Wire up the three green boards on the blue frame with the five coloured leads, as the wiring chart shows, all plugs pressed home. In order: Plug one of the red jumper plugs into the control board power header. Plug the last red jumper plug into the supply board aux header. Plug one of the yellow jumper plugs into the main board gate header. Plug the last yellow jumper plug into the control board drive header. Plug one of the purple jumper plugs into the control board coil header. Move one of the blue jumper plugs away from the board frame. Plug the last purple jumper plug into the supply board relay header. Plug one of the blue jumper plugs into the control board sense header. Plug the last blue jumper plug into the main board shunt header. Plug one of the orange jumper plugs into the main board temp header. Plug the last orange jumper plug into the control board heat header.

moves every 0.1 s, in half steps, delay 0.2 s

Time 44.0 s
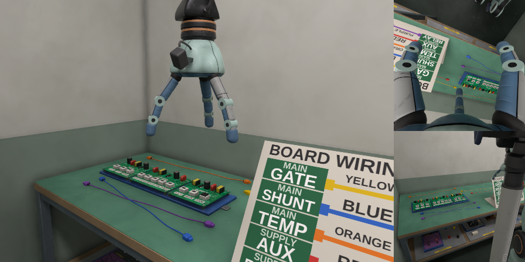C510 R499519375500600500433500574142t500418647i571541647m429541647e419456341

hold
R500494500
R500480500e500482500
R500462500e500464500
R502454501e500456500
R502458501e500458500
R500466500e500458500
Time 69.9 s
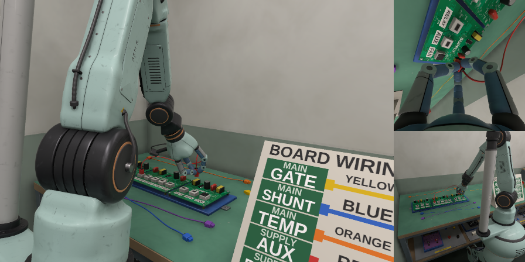C510 R497571466537583542549444567008t500493641i514504644m486504644e471445394

R500528500
R500520500
R500512500i472496483
R500508500
R500506500t500501499
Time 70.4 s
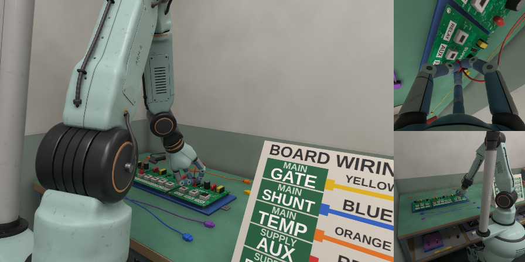C510 R496578466534584543554445564008t500493641i514504644m486504644e472448401

R500502500
Rt500501500
hold
hold
Rm528495483
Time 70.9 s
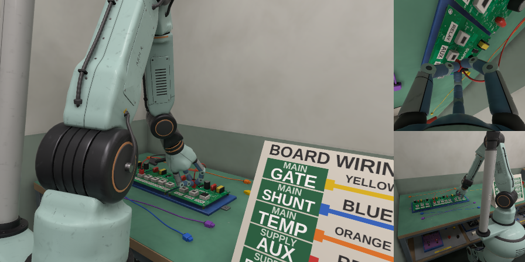C510 R496579466534584543554445564008t500492641i514504644m486504644e472449402

Rt500501500
R500502500503500500500
R503508500504498498500
R501512498507498498500
R500512500
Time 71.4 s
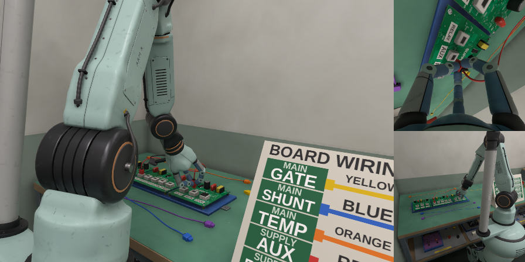C510 R496580466535583544553444564008t500492642i514504644m486504644e473449402

R500510500
R500508500
R500506500t500500501m528496483
R500506500i472497483
R500508500
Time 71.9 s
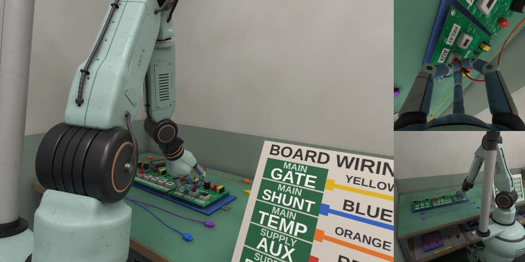C510 R497582466535582546553442562008t500492642i514504644m486504644e473451405

R502510501
R502510501t500499500
R502512501
R500514503
R500516503
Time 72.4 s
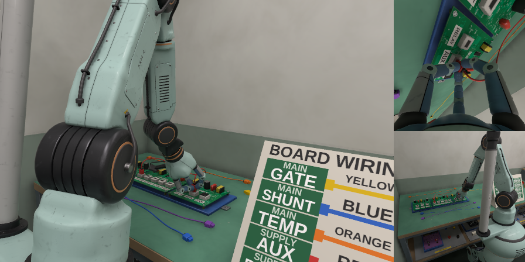C510 R496584466535581546552442562008t500493642i514505644m486506644e474451406

R502516501
R502516501
Rt500508495i478489487m523488486
hold
hold
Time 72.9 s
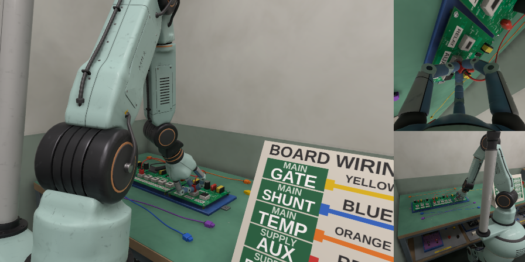C510 R497585466535581547552441562009t500493641i513506643m486507644e474452408

hold
Rm523489486
hold
hold
R502516501
hold
R502518501
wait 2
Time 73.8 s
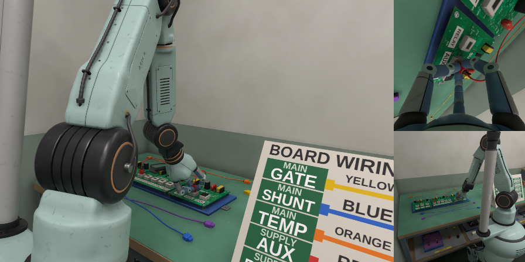C510 R497585466535581547552441562008t500494640i514506643m486506644e474453408

hold
R502506501t500505497i482492490m518491490
R500504500t500502499i493497497m507497497
R500502500t500501500i499500500m501500500
R500498500t500501500i499500500m501500500
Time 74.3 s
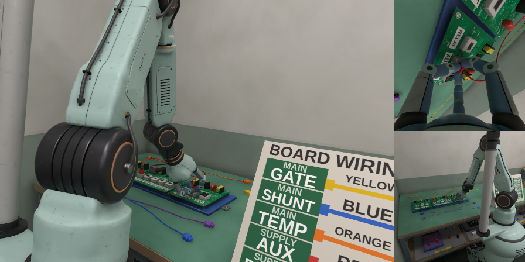C510 R497586466535581547552442562008t500493641i514504643m486505644e474453409

R500496500
R502492501t500501499
R502484501
R500474500
R500462500i497500499m503500499
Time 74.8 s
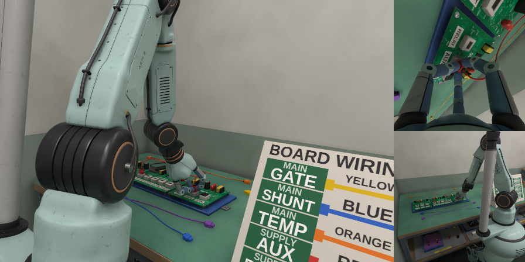C510 R497584466535582546552442563011t500492642i516504644m484506645e474452407

R500456500t500500499
R500466503t500494503i501502501m499502501
R502480504496502499500t500491504i502504502m498503502
R502490504491504498500t500491504m497503502
R500496503490506497500t500494503i502503502m498502502
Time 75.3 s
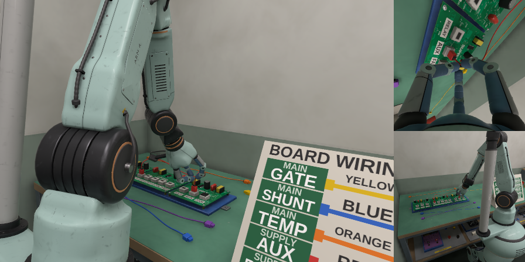C510 R497575466535582546552442563011t500490642i514505644m486506644e472447398

R502498501487506498500t500496502
R502498501484506501500
R500498503482506504500
R500498503481506506500
R500498503480506507500
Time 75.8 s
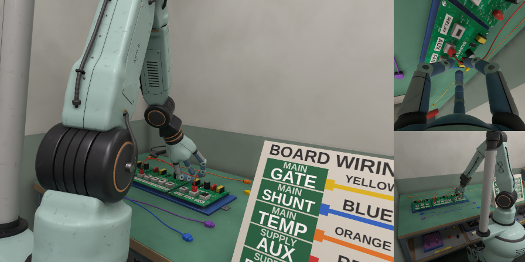C510 R497574467538586534556450566021t500482646i516509646m484509647e471447398

R500498503477504510500
R502498501476502515500
R502498501478502519500
R503498502479500524500
R502498504480498527500
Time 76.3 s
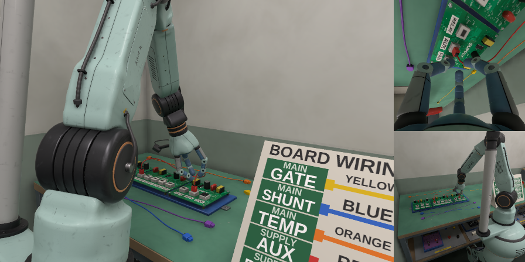C510 R497573467530594515562469572021t500482646i516509646m484509647e472448401

R503498502484496528500
R503500502490494530500
R503504502495496524500
R503508502498496516500
R500506503
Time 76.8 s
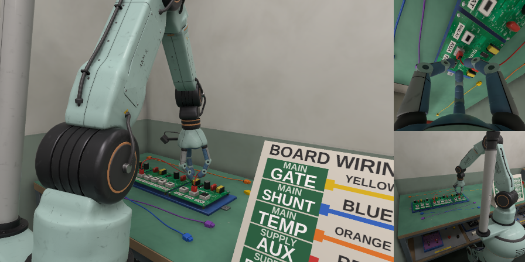C510 R497573467505600501564496577021t500482646i516509646m484509647e477451405

hold
hold
hold
hold
R501510498t500504500i496498500m505498500
R501518498
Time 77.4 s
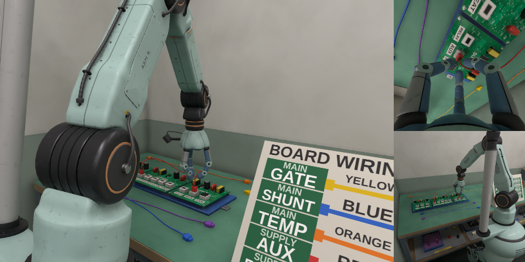C510 R497574467500600501563499578021t500482646i516509646m484509647e478452406

R502516501t500504500i496498500m505497500
R500510500t500501500i499500499m501499499
R500508500t500505498i493496496m508495496
R500508500t500503500i498499500m501499500
R500508500t500506497i492495496m509495495
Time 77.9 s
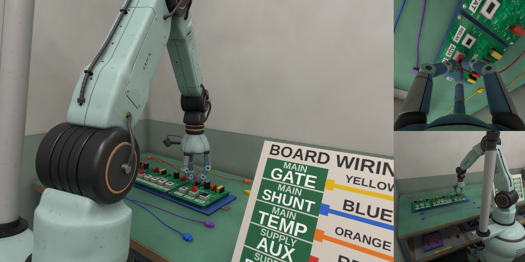C510 R498577467500600501563499578011t500486646i512507646m489506646e479454408

R500508500t500512493i484491490m516491489
R500510500t500501499i498499499m502499499
R500512500t500505498i491496495m510496495
R500514500t500511494i484492489m517492488
R498516499t500514492i480491486m520490486
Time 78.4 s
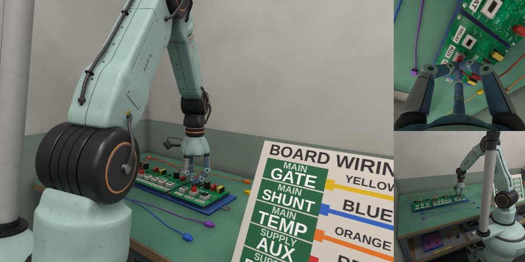C510 R498579467500600501563499578000t500492643i507502643m493502643e480454409

R498518499t500512493i481491487m519491487
R498518499i483491489m518491488
R498518499m517490488
Rt500511494i482490488m518489487
R498520499
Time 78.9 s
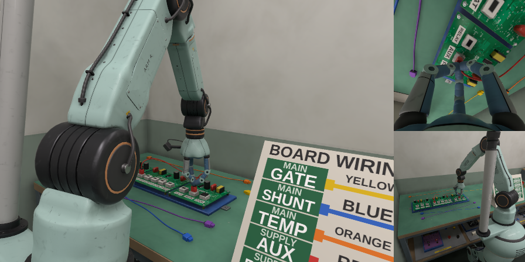C510 R498580467501600501563499578000t500494642i506503642m495503643e480455410

Rt500512493i482489487
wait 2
R497516500t500509495i484491490m516491489
R497512500t500498500i496498497m504498497
R498508499t500486504i510506503m490506503
R498506499t500482504i515508504m485509504
R498502499t500481505i516509505m483510505
R500494500t500491501
R500482500t500498501i503502501m495502501
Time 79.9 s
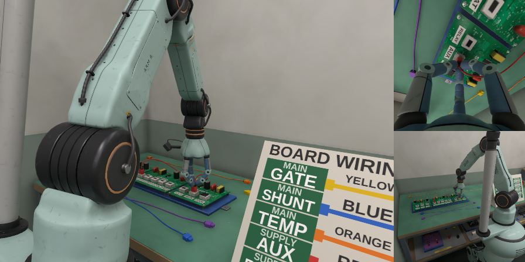C510 R498581467500600501563499578014t500483645i513508644m489507644e480455410

R500474500t500501500m499500500
R500464500m501499500
R503454500499502502500
R514452501498512509500
R529456502498522516500
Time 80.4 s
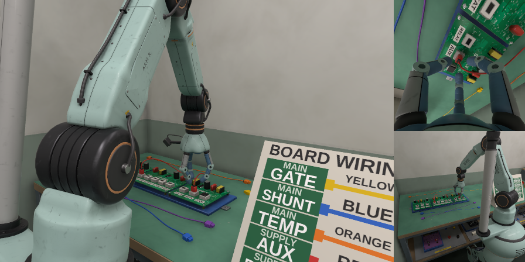C510 R498575467500600501563499578034t500475647i522512647m478512647e479453407

R552468504499536524500
R566480505499546532500
R576492505498550533500
R576498505498550533500
R575502504498550533500
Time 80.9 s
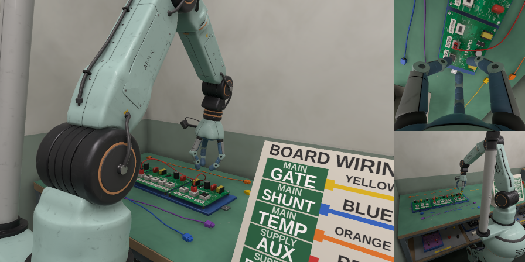C510 R509565468480598503582516555033t500475647i521512647m479512647e488455405

R575504504498550533500
R578506503499550532500
R578506503500552533500
R573506502499552534500
R573506502498552533500
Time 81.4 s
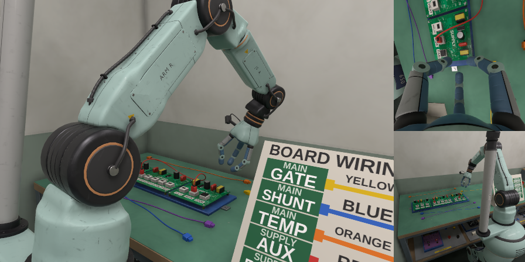C510 R530565470454587516589544512033t500475647i521512647m479512647e506467408

R572512504499550532500
R571520506500550533500
R562534507499550534500
R552546507499550532500
R528552509499540524500
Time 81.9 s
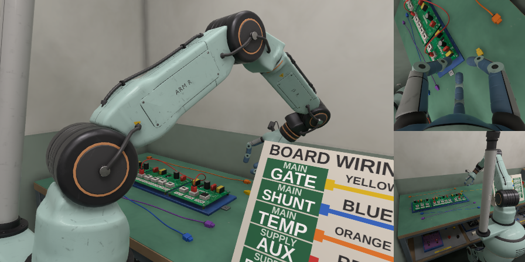C510 R547567471443573538570567476033t500475647i521512647m479512647e520479406

R507552508500526517500
R498544506500514507500
R499532502
R498522499
R500514500
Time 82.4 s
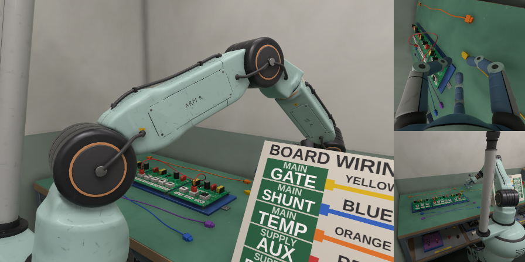C510 R555580474444561555544579457033t500475647i521512647m479512647e529491405

R500508500
R500504500
hold
hold
R492506507500498500500
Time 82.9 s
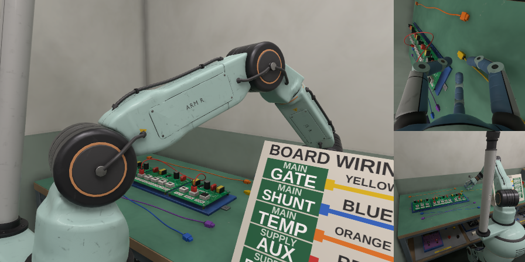C510 R555583474444562555544579457033t500475647i521512647m479512647e529492405

R485512514
R474522525498496499500
R466530532498494499500
R472530527498496499500
R484524515498498499500
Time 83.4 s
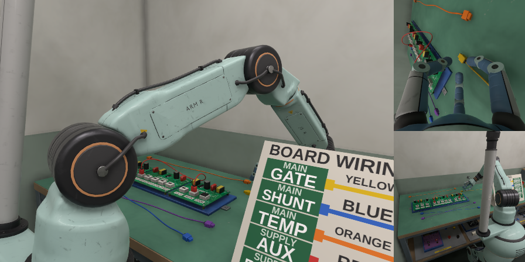C510 R550587478443562553545578458033t500475647i521512647m479512647e528494408

R491518508
R495512506
R498508503
R499506502
Rm500501500
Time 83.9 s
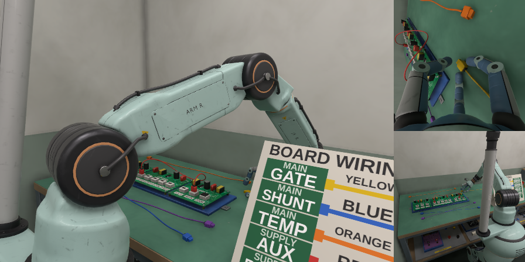C510 R547592481442563552547578458032t500475647i521511647m479511647e527497411

Ri500502500m500502500
hold
Ri501503501m501503500
Rt500507500i495500501m506499500
Rt500506499i496500499m505499499
Rt500514494i483492492m518491492
Rt500525486i469484479m531483479
Rt500530480i464480469m536480469
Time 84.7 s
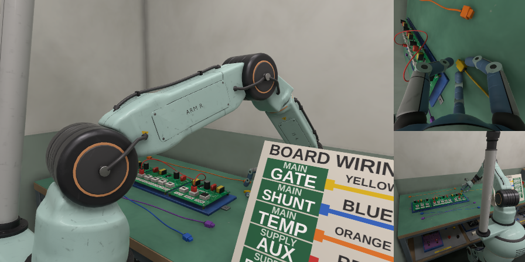C510 R547592481442563552547578458025t500480647i519509646m482510646e527497412

Rt500519487i465485472m534485472
Rt500514490m535486471
R500494500t500513491i465486471
R500486500
R500478500m535487471
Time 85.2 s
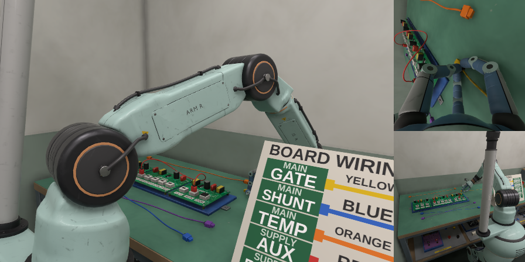C510 R546592481442563552547578458005t500496639i514502643m487502643e527498412

R500474500i465487471
R500470500
R500470500
R500482500
R500494500t500512492i464488471
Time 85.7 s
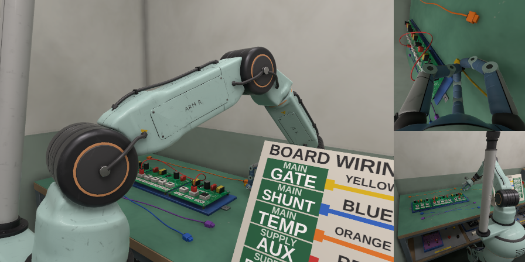C510 R547586482442563552547578458005t500496639i514502643m487502643e526492410

hold
Rm536488470
Ri464488470
R498498499t500510493i466489473m534489473
R493484502501496496500t500508496i468491477m531491477
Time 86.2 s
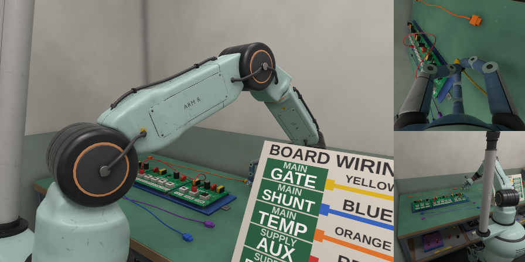C510 R547584481442563552547578458005t500496639i514502643m487502643e525492410

R487468508502492491500t500506497i470493480m530492480
R463460520500486483500t500504498i471494481m528493481
R439460532502480474500t500503498i472494482m527494482
R416464545502474467500t500503499i473494483m527495483
R403472550502472464500t500502500i474495484
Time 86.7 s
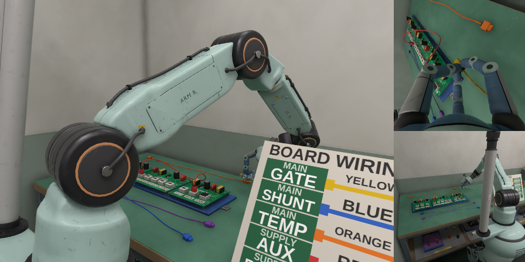C510 R541577484445568548557573462005t500496639i514503643m486502644e521486411

R395476553503470462500m526495484
R395478553503470462500t500502499
R396478552502470461500t500501499
R395478554502470461500m527495483
R393480552503470462500t500501500
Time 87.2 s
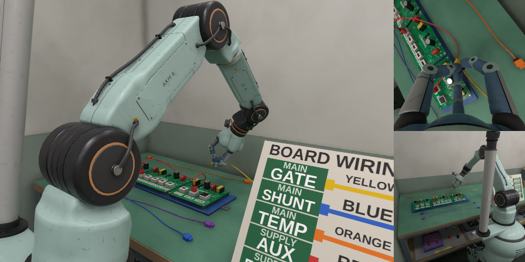C510 R514571498460583537586549484006t500495640i514503644m486503644e501470416

R392484551503470462500
R390484547503470462500t500501500m526495484
R386488545503470462500
R389492541504470461500
R390494537504470461500m527495483
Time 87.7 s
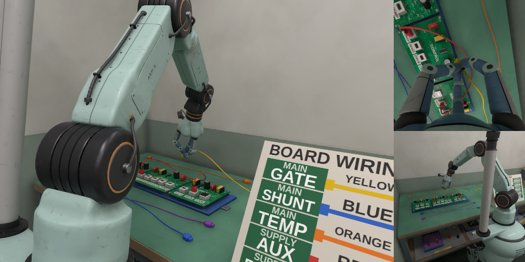C510 R485566511482593531598515511006t500495640i514503644m486503644e481463419

R388496533503470462500
R384498531503470462500t500500501
R384500531503470462500i473496484m526496484
R384502531503470462500
R384502531504470461500m527496483
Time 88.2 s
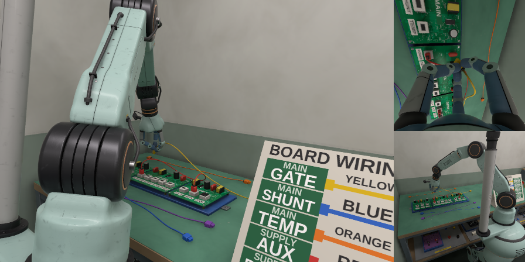C510 R452565522510594533588476541006t500495640i514503644m486503644e458464426

R384502531504470461500i473495483
R387510530503470462500
R393522530505472464500
R419540522504478471500t500499500
R452552511503484480500
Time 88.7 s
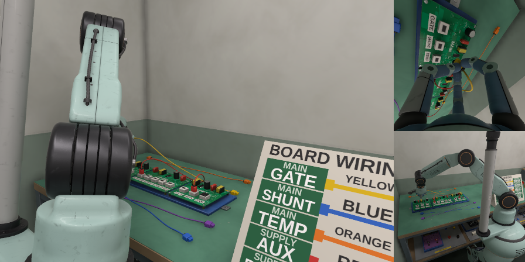C510 R424567529530586541563450560006t500495641i514504644m486503644e440473432

R479546504
R494534501t500499501
R500522500
R502514501
R502508501
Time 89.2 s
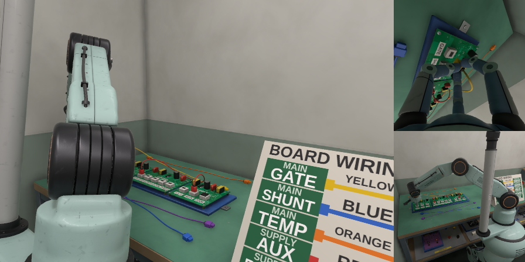C510 R415577532536581545550442564007t500494640i514503644m486503644e429485437

R501506498
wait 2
Rm527497483
Rt500499501
R500500500501500498500i473496483
R500504500504496495500
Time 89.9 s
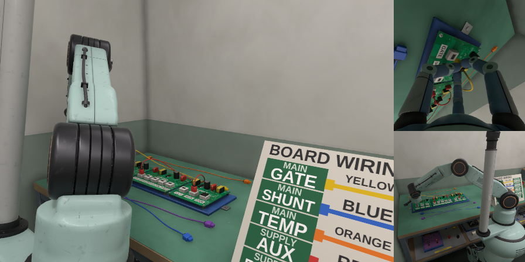C510 R415579532536581545550442564007t500494640i514503644m486503644e429486437

R498510499503494492500m527497484
R498510499
R498510499501498498500t500499501
R501510498
R501508498
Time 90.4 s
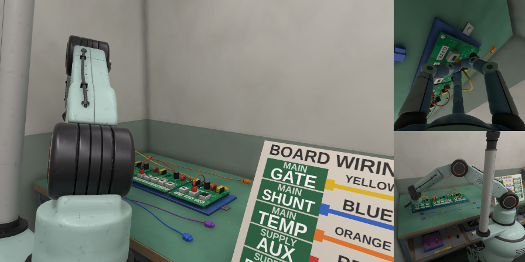C510 R415581532538579548546439564007t500494641i514504644m486503644e428486437

R500506500
R499506502
R499508502m527498484
R502510501
R502512501i473496484
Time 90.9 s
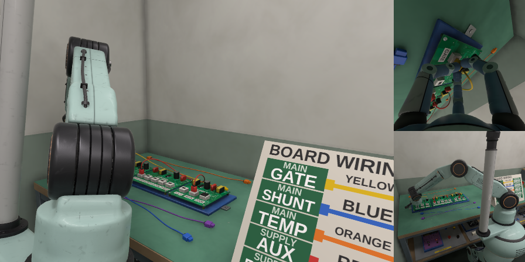C510 R415583531538579548546439564007t500494641i514504644m486503644e428487438

R502514501
R502516501
R503518502
hold
R502516501i474495484
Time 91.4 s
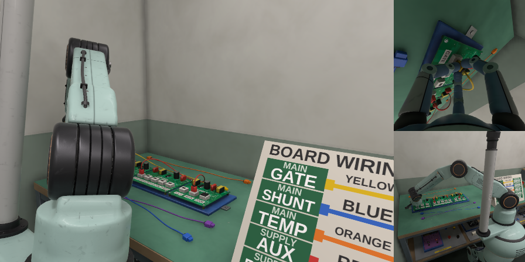C510 R414583531538579549546438564008t500493641i513505643m486504644e428488438

hold
hold
R503516502
R503518502
R503520502
